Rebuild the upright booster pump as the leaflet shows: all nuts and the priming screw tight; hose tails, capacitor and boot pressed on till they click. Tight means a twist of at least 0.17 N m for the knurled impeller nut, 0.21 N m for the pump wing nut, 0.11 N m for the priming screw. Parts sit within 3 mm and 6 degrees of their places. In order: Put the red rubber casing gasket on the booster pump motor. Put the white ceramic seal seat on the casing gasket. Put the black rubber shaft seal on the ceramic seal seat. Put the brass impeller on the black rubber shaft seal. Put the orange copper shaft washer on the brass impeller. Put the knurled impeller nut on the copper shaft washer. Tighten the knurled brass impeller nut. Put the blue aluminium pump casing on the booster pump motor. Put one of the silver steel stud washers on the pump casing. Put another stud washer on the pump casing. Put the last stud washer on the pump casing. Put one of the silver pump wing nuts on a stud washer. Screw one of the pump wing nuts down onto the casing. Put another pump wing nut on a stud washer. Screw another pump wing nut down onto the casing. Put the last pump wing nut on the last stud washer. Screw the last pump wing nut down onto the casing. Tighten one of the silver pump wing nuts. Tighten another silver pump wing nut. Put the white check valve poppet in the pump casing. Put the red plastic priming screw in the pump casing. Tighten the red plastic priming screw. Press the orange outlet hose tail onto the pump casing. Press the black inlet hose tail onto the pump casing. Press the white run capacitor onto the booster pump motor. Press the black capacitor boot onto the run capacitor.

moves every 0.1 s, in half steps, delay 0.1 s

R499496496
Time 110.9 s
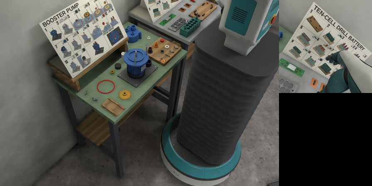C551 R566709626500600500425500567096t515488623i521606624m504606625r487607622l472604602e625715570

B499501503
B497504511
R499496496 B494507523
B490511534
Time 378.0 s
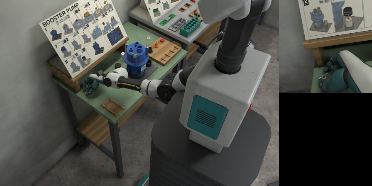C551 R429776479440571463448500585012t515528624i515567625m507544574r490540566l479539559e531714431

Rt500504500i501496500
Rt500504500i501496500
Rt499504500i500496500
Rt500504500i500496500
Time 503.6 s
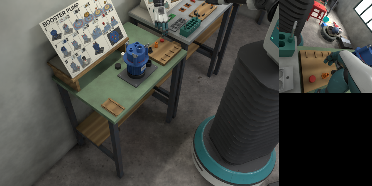C551 R533753577500600500519500402073t515504624i524591626m506593625r490540566l478539559e602702586

Rt500513500i500489500m500488500
Rt500511500i500489500m500488500
Rt501500500i500499500m500498500
Rt501512498i499492499m500493499r500500498l501500499
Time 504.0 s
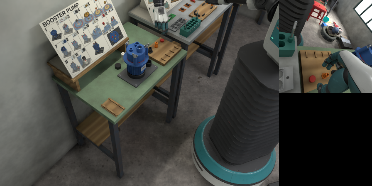C551 R533753577500600500519500402042t515519625i524577626m506577626r490540566l478539559e602702586

Rt500503500i500495500m500495500r500500501l501500500
Rm500495500r500500501
Rt500507499i500496499m500496499r500501500
R503506497t500499500i500499500m500499500r500500499
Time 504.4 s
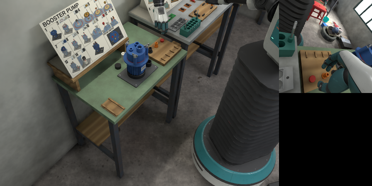C551 R533753577500600500519500402033t515523624i524572626m506572625r490540566l479539559e602702586

R503522497r500499500
R505540497r500499500
R506550499
R506554499
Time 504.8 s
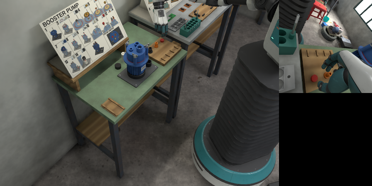C551 R533758577500600500519500402033t515523624i524571626m506571625r490540566l479539559e602704585

R504556499
R503548497
R503536495
R503522497
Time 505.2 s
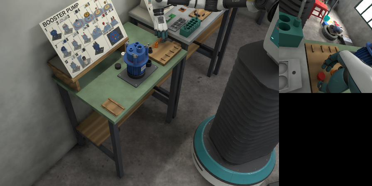C551 R534769577500600500519500402033t515523624i524571626m506571625r490540566l479539559e601710581

hold
hold
hold
Rt500505500i500495500m500495500
hold
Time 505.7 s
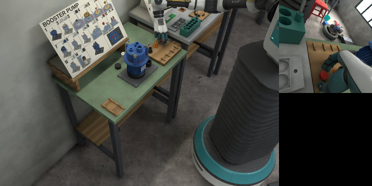C551 R534771577500600500519500402033t515523624i524571626m506571625r490540566l479539559e601711579

Rt500505500i500494500m500495500
Rt500504500i500494500m500495500
Rt500504500i500494500m500495500
Rt500504500i500494500m500495500
